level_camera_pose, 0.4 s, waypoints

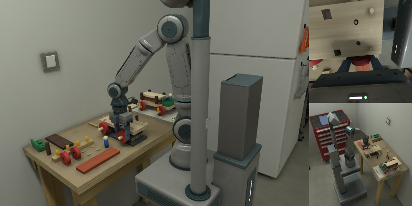R -172 517 983, 0 100 0, 76 0 -65, 56. Base. Camera 575, -2 35 94, 100 5 0
R457629496500600500576500435056 B500500500

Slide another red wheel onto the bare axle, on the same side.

R458629497500600500576500435046
